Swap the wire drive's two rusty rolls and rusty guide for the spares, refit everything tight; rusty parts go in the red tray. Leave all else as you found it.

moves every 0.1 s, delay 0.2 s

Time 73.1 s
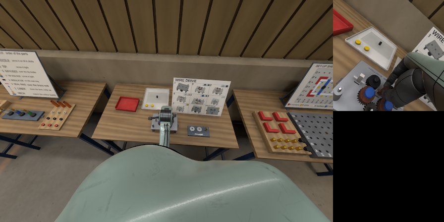C556 R498688365500600500508500600000t519545648i522567650m508553577r487550568e496666256 E474556

R456485522500496500500
R452492524499496500500
R451496524500496501500
R452498523500496501500
R452500522500496501500
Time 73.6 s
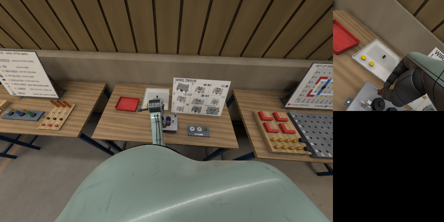C556 R481677374501600500503500600000t520545648i522567650m508554576r487552567e493663270 E474556

R451501523501496501500
R452503524501496500500
R452503524501496500500
R452504523501496501500
R453505523501496501500
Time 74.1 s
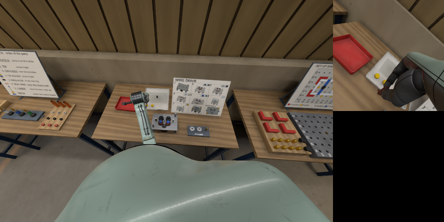C556 R454677387501600499495501600000t520545648i522567650m508554576r487552567e483658284 E474556

R452505523501495501500
R452506523501495501500
R452507524501496501500
R453508524501496501500
R456509522501497501500
